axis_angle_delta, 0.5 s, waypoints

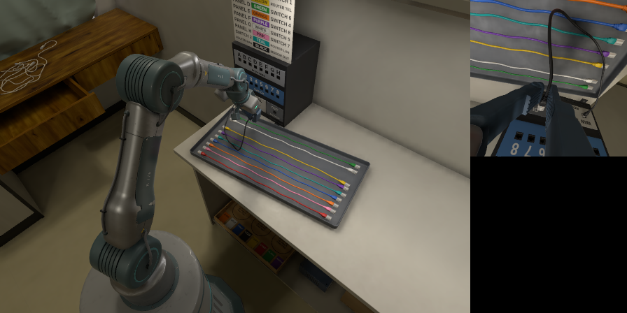R 671 185 876, 38 4 -93, -5 100 2, 10. Base. Camera 61 -424 1681, 40 50 -77, 70 -71 -9

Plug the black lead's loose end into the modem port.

position: 5.0 -0.8 -6.2; rotation: 0.47 -0.36 -0.80 2.2; gripper: 0.0
base: 0.0 0.0 0.0
